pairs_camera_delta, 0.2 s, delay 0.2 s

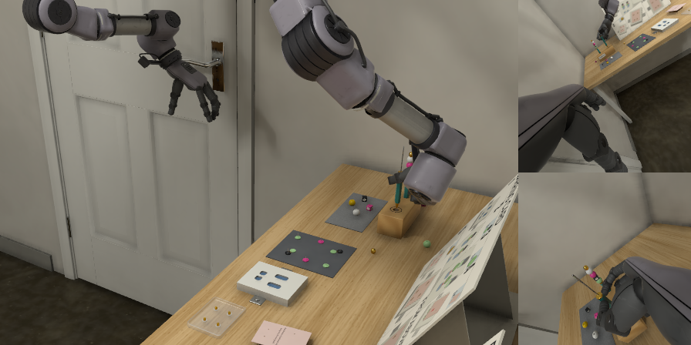R 300 16 1334, -49 8 87, 87 4 48, 1, tips 15 34 109, 22 55 109, 5 44 65, -12 42 58, -28 39 52. L -181 -157 1657, -1 91 42, -94 -15 31, 96, tips 15 12 123, 26 -105 124, 5 -106 125, -16 -106 122, -40 -102 103. Base. Camera 699, 1 -91 -42

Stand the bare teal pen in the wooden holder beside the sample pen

R: position x=-1 y=+20 z=+9 rotation rx=-0.1 ry=-0.2 rz=-0.1 grip=-1 thumb thumb_x=+1 thumb_y=+4 thumb_z=-2 index index_x=+0 index_y=-4 index_z=-2 middle middle_x=+0 middle_y=+0 middle_z=-1 ring ring_x=+0 ring_y=+0 ring_z=+0 little little_x=+0 little_y=+0 little_z=+0 | L: position x=+0 y=+0 z=+0 rotation rx=-0.1 ry=+0.0 rz=+0.0 | base forward=+0 left=+0 turn_left=+0.0
